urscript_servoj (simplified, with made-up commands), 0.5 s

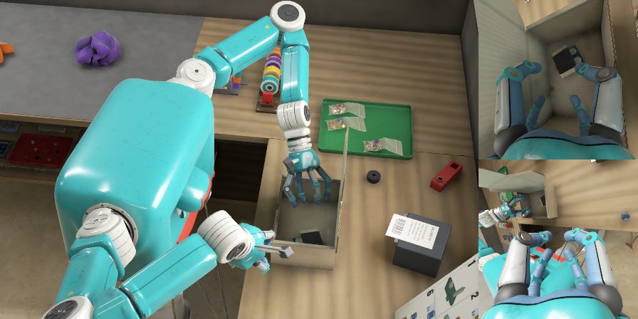R joints 114 96 -84 129 -44 62 9, 336 -205 314, 13 57 -81, -67 -55 -49, 30, tips 0 -22 123, 22 0 123, 0 21 123, -22 0 123. L joints 78 79 -86 140 -120 37 -49, 380 157 102, 35 -55 -76, -79 -60 7, 70, tips 0 41 123, 41 0 123, 0 -42 123, -38 0 123. Torso joints 420. Base. Camera 570 -1098 1454, -21 69 -69, 96 27 -1
right: servoj([1.9976, 1.6788, -1.4638, 2.2462, -0.7766, 1.0777, 0.1502])
right: rq_move(195)
right: set_thumb([0.000, -0.022, 0.123])
right: set_index([0.022, 0.000, 0.123])
right: set_middle([0.000, 0.021, 0.123])
right: set_ring([-0.022, 0.000, 0.123])
left: servoj([1.3596, 1.3729, -1.4925, 2.4401, -2.0865, 0.6428, -0.8609])
left: rq_move(113)
left: set_thumb([0.000, 0.041, 0.123])
left: set_index([0.041, 0.000, 0.123])
left: set_middle([0.000, -0.042, 0.123])
left: set_ring([-0.038, 0.000, 0.123])
set_torso([0.420])
set_base([0.000, 0.000, 0.0000])

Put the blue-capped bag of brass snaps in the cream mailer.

right: rq_move(196)
left: servoj([1.3556, 1.8184, -1.5047, 2.4537, -1.6240, 0.5259, -1.2097])
left: rq_move(114)
left: set_thumb([0.000, 0.042, 0.123])
left: set_index([0.042, 0.000, 0.123])
left: set_ring([-0.041, 0.000, 0.123])
set_base([0.000, 0.000, 0.0004])
